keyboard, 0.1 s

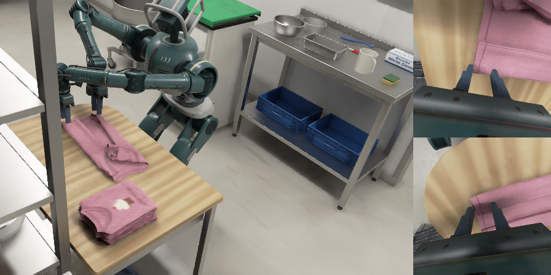R -342 1050 1582, 1 99 -17, 63 -14 -77, 37. L -453 1051 1493, 9 99 -8, 62 -12 -77, 37. Base. Camera 1892, 8 58 81, 99 -14 0

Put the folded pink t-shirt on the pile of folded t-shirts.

R> f1 w1 L> f1
